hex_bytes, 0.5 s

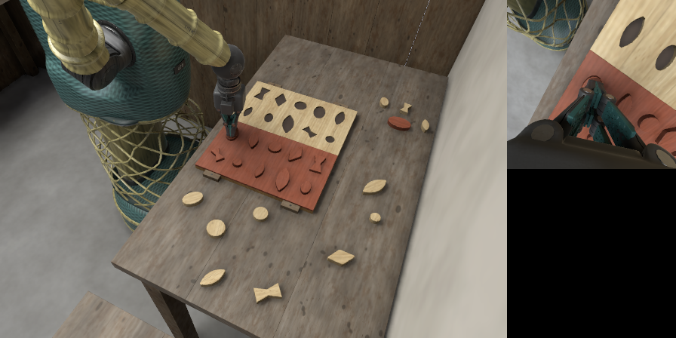R -64 802 804, 0 100 0, 99 0 -16, 0. Base. Camera 852, 0 78 62, 100 0 0

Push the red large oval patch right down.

806800882800800800FFF800800800
